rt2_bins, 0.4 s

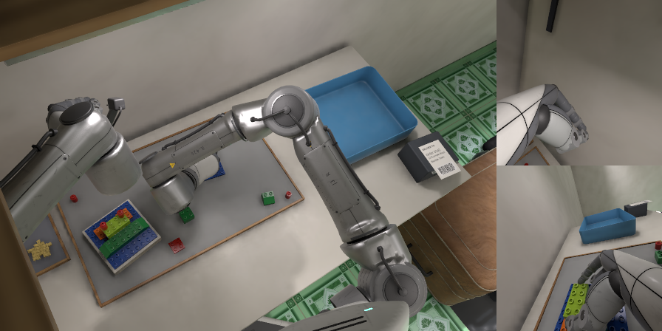R 657 -138 63, 75 -17 -64, -24 -97 -2, 39, tips 12 13 134, 17 86 136, 7 48 68, -11 47 60. L 697 83 378, 63 -53 -57, -64 -77 0, 0, tips 17 -43 133, 19 -56 136, 7 -47 74, -11 -45 66. Camera 160 162 1065, 33 -35 -88, -56 -82 12

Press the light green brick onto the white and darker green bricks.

0 129 127 122 128 128 128 197 128 128 128 128 128 128 128 128 128 128 128 128 128 128 128 128 128 128 255 128 128 128 128 128 128 128 128 128 128 128 128
